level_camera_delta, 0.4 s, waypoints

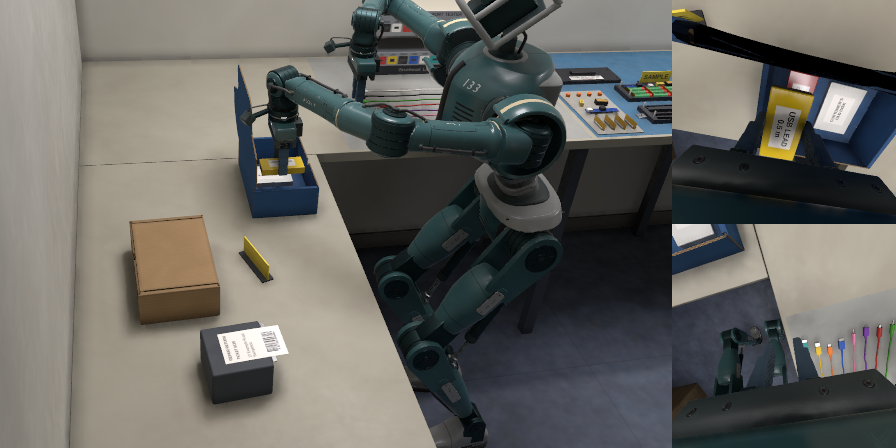R 137 943 1884, 0 100 0, -20 0 98, 26. L -46 983 1593, 1 100 -1, -22 1 97, 49. Base. Camera 1105, 5 58 81, 100 -8 0

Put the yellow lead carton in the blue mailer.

R500500500 L491508522500500501497 B500500500
